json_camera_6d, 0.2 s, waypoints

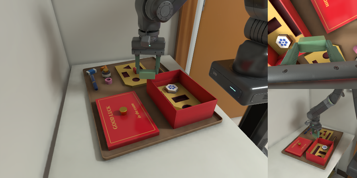R 51 -71 628, 1 81 58, -100 -4 8, 59. Base. Camera 433, -2 -82 -58
{"arm": {"position": [0.051, -0.071, 0.628], "rotation": [-0.088, 0.581, -0.809, -0.996, -0.039, 0.080], "gripper": 0.059}, "base": [0.000, 0.000, 0.000]}

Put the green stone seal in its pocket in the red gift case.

{"arm": {"position": [0.097, -0.064, 0.613], "rotation": [0.068, 0.572, -0.817, -0.997, 0.059, -0.042], "gripper": 0.051}, "base": [0.000, 0.000, 0.000]}
